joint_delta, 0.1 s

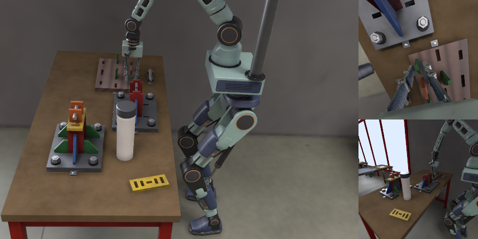R joints 15 39 -1 115 0 25 -106, 452 -120 814, 0 -1 -100, 100 -1 0, 27. Torso joints 362. Base. Camera 456 1716 1839, -12 -82 -56, -99 8 10

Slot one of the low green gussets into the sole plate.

R500500500500500501500473 B500500500
